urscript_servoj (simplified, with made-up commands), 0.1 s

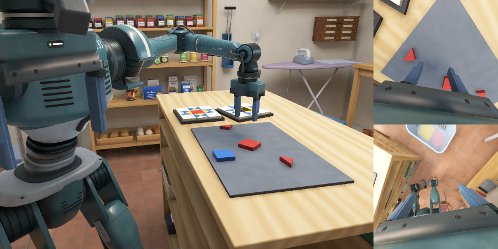R joints 129 55 -102 117 -61 98 -117, 355 -217 253, 0 0 -100, 0 -100 0, 110. L joints 58 101 -63 111 -87 83 86, 316 503 77, 1 1 -100, 97 -26 0, 61. Torso joints 403. Base. Camera 652 -399 376, -51 79 -33, 84 54 -2
right: servoj([2.2570, 0.9550, -1.7732, 2.0485, -1.0566, 1.7148, -2.0508])
right: rq_move(0)
left: servoj([1.0141, 1.7687, -1.1070, 1.9331, -1.5126, 1.4520, 1.4980])
left: rq_move(114)
set_torso([0.403])
set_base([0.000, 0.000, 0.0000])

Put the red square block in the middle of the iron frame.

right: servoj([2.2574, 0.9563, -1.7729, 2.0494, -1.0562, 1.7147, -2.0507])
left: servoj([1.0066, 1.6212, -1.0510, 1.9866, -1.5674, 1.5170, 1.7417])
